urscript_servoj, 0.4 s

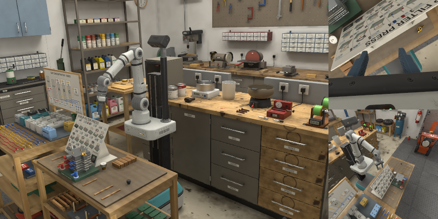R joints -3 -3 124 -11 48 39, 436 -9 334, 21 -13 -97, -49 -87 2, 60. Torso joints 473. Base. Camera 1620 1737 954, -70 -65 -29, -67 74 -5
servoj([-0.0573, -0.0463, 2.1713, -0.1942, 0.8419, 0.6781])
rq_move(116)
set_torso([0.473])
set_base([0.000, 0.000, 0.0000])

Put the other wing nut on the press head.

servoj([0.1264, -0.1009, 2.3047, -0.1312, 0.8115, 0.2558])
set_base([0.000, 0.000, 0.0003])
